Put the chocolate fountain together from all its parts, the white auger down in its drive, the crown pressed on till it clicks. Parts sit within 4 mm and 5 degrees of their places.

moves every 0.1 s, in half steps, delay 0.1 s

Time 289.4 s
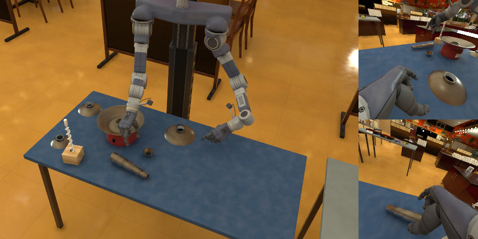C541 R459801549518594473446487417046t515505624i515588626m506543574r490540566l478539559e457785659 L558822591447573543564500577049t515497624i515409625m506456574r490460566l478461560e604783664

R497580464509502531500
R498572470509502529500
R497554477505500522500
R498534486502500514500
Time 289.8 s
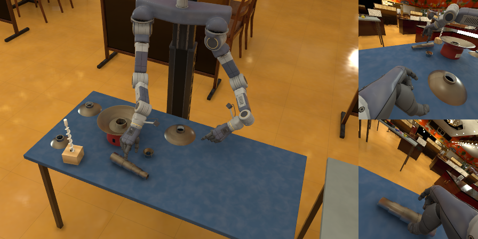C541 R458818542496598480449481416045t515506624i515588625m506543574r490540566l478539559e460780653 L558822591447573543564500577049t515497624i515409625m506456574r490460566l478461560e604783664

hold
hold
hold
hold
R497518499
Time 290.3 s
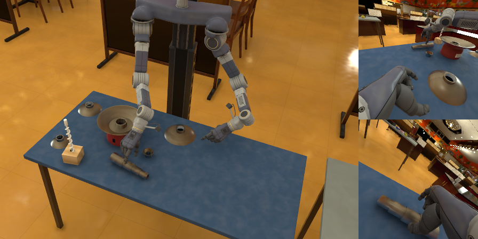C541 R458821540492598480450479416045t515506624i515588625m506543574r490540566l478539559e460778651 L558822591447573543564500577049t515497624i515409625m506456574r490460566l478461560e604783664

R496536495501502502500t500504500i500496500
R496544495
R497544497500500500500t501512500i501487500m500500498r500500498l501500498
R497540499t500502500i500497500m500500501r500500501l501500500
